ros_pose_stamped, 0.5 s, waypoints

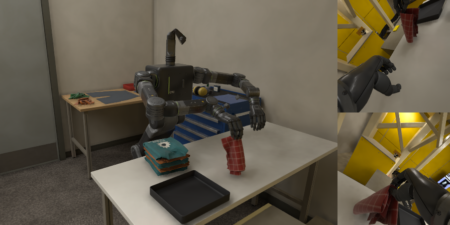R 595 -24 1011, 47 0 -88, 88 0 47, 0, tips 16 45 122, 21 60 126, 4 57 125, -13 52 122, -28 54 109. L 477 281 963, 7 -5 -100, -81 58 -8, 45, tips 15 -17 124, 21 -76 125, 4 -77 125, -12 -77 121, -28 -80 109. Base. Camera 1322 -999 1482, -77 57 -29, 60 80 2
right_pose: {position: {x: 0.5950, y: -0.0243, z: 1.0113}, orientation: {x: 0.688, y: 0.685, z: 0.169, w: 0.171}}
right_gripper: {position: 0.0000}
right_thumb: {thumb_x: 0.0164, thumb_y: 0.0452, thumb_z: 0.1216}
right_index: {index_x: 0.0208, index_y: 0.0596, index_z: 0.1256}
right_middle: {middle_x: 0.0043, middle_y: 0.0569, middle_z: 0.1251}
right_ring: {ring_x: -0.0126, ring_y: 0.0525, ring_z: 0.1220}
right_little: {little_x: -0.0276, little_y: 0.0537, little_z: 0.1093}
left_pose: {position: {x: 0.4768, y: 0.2810, z: 0.9628}, orientation: {x: -0.459, y: 0.888, z: -0.036, w: 0.019}}
left_gripper: {position: 0.0447}
left_thumb: {thumb_x: 0.0145, thumb_y: -0.0170, thumb_z: 0.1241}
left_index: {index_x: 0.0210, index_y: -0.0763, index_z: 0.1255}
left_middle: {middle_x: 0.0036, middle_y: -0.0771, middle_z: 0.1254}
left_ring: {ring_x: -0.0124, ring_y: -0.0772, ring_z: 0.1213}
left_little: {little_x: -0.0279, little_y: -0.0797, little_z: 0.1092}
base: {forward: 0.0000, left: 0.0000, turn_left: 0.000}

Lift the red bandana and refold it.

right_pose: {position: {x: 0.5966, y: -0.0354, z: 1.0224}, orientation: {x: 0.697, y: 0.695, z: 0.126, w: 0.125}}
right_thumb: {thumb_x: 0.0178, thumb_y: 0.0582, thumb_z: 0.1155}
right_index: {index_x: 0.0201, index_y: 0.0455, index_z: 0.1204}
right_middle: {middle_x: 0.0041, middle_y: 0.0515, middle_z: 0.1228}
right_ring: {ring_x: -0.0126, ring_y: 0.0528, ring_z: 0.1220}
left_pose: {position: {x: 0.4768, y: 0.2809, z: 0.9629}, orientation: {x: -0.459, y: 0.888, z: -0.036, w: 0.019}}
left_thumb: {thumb_x: 0.0148, thumb_y: -0.0174, thumb_z: 0.1242}
left_index: {index_x: 0.0210, index_y: -0.0765, index_z: 0.1255}
left_middle: {middle_x: 0.0037, middle_y: -0.0773, middle_z: 0.1254}
left_ring: {ring_x: -0.0123, ring_y: -0.0765, ring_z: 0.1213}
left_little: {little_x: -0.0279, little_y: -0.0799, little_z: 0.1091}
base: {forward: 0.0001, left: -0.0001, turn_left: 0.000}
